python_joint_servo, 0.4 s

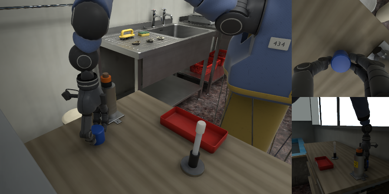R joints -34 125 11 110 -54 18 -65, 643 -575 40, 0 1 -100, -96 -26 -1, 43, tips 0 -34 176, 15 32 178, -15 32 178. Torso joints 607. Base. Camera 1025 -231 474, -79 -34 -51, -41 91 2
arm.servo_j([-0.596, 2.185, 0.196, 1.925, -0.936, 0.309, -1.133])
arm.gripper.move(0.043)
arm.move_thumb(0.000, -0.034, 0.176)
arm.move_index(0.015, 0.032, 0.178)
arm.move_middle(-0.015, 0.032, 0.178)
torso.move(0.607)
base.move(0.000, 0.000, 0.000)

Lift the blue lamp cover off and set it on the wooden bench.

arm.servo_j([-0.584, 2.184, 0.198, 1.925, -0.948, 0.319, -1.100])
arm.gripper.move(0.051)
arm.move_thumb(0.000, -0.039, 0.177)
arm.move_index(0.015, 0.037, 0.178)
arm.move_middle(-0.015, 0.037, 0.178)
